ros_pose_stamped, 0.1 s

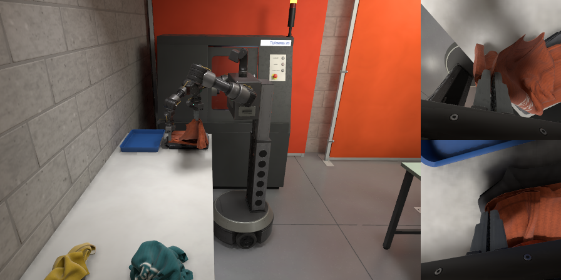R 595 -36 83, 0 0 -100, -9 -100 0, 2. L 393 124 300, 0 0 -100, 57 -82 0, 4. Base. Camera 477 2023 934, -9 -92 -39, -100 9 1
right_pose: {position: {x: 0.5949, y: -0.0364, z: 0.0833}, orientation: {x: -0.999, y: 0.047, z: -0.002, w: 0.000}}
right_gripper: {position: 0.0019}
left_pose: {position: {x: 0.3932, y: 0.1240, z: 0.2998}, orientation: {x: 0.954, y: 0.299, z: 0.002, w: 0.001}}
left_gripper: {position: 0.0037}
base: {forward: 0.0000, left: 0.0000, turn_left: 0.000}

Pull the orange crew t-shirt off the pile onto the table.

right_pose: {position: {x: 0.5932, y: -0.0358, z: 0.0981}, orientation: {x: -0.999, y: 0.047, z: 0.000, w: 0.000}}
right_gripper: {position: 0.0000}
left_pose: {position: {x: 0.3934, y: 0.1239, z: 0.2999}, orientation: {x: 0.954, y: 0.300, z: 0.002, w: 0.000}}
left_gripper: {position: 0.0002}
